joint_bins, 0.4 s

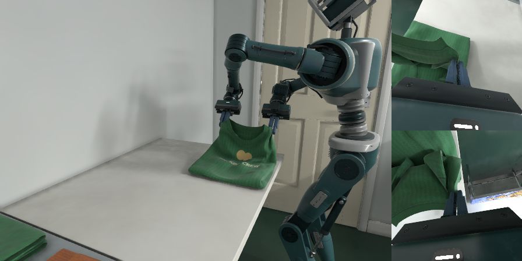R joints 64 -7 -93 103 -122 51 10, 209 264 964, -15 70 -70, -98 -20 0, 5. L joints 105 28 -132 99 -91 99 -13, 424 297 968, -15 71 -69, 98 21 0, 5. Torso joints 446. Base. Camera -180 1260 1226, 60 -76 -24, -79 -62 -1

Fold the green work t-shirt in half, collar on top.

127 119 128 119 128 128 127 0 130 135 125 132 124 126 126 16 128 130 117 128
